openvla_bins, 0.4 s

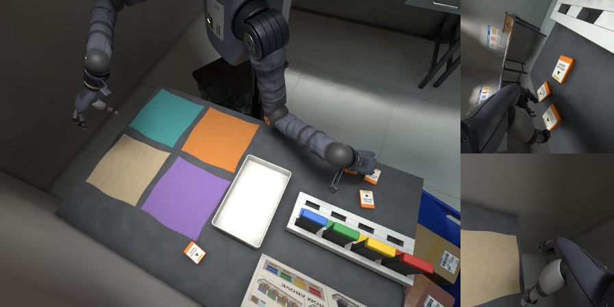R -469 -122 887, 6 48 88, -88 44 -18, 96, tips 15 -12 123, 21 106 124, 4 106 125, -13 107 122, -28 104 102. L 451 45 887, 21 -1 98, -95 -26 20, 40, tips 15 -9 125, 16 -84 126, 6 -44 74, -10 -40 66, -21 -39 60. Base. Camera 891, -6 -48 -88

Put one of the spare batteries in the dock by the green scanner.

128 128 128 128 128 128 255 128 128 128 128 128 128 128 128 128 128 128 128 128 128 128 130 133 142 128 128 128 107 128 128 128 128 128 128 128 128 128 128 128 128 128 128 128 128 128 128
